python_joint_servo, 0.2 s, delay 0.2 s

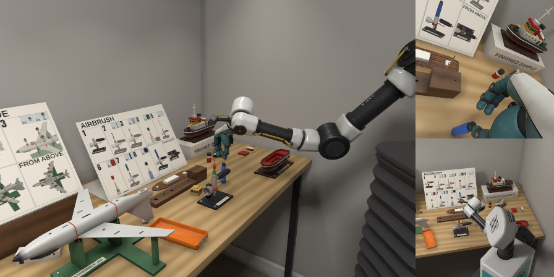R joints 28 19 78 -15 -87 58, 529 -460 121, 1 1 -100, 40 -91 0, 23, tips 15 28 124, 23 66 125, 7 66 125, -10 40 66, -21 39 59. Torso joints 399. Base. Camera 641 625 538, -5 -95 -31, -100 5 0
arm.servo_j([0.495, 0.327, 1.364, -0.258, -1.520, 1.020])
arm.gripper.move(0.023)
arm.move_thumb(0.015, 0.028, 0.124)
arm.move_index(0.023, 0.066, 0.125)
arm.move_middle(0.007, 0.066, 0.125)
arm.move_ring(-0.010, 0.040, 0.066)
arm.move_little(-0.021, 0.039, 0.059)
torso.move(0.399)
base.move(0.000, 0.000, 0.000)

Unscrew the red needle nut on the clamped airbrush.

arm.servo_j([0.713, 0.173, 1.255, -0.525, -1.812, 1.248])
arm.move_index(0.023, 0.065, 0.125)
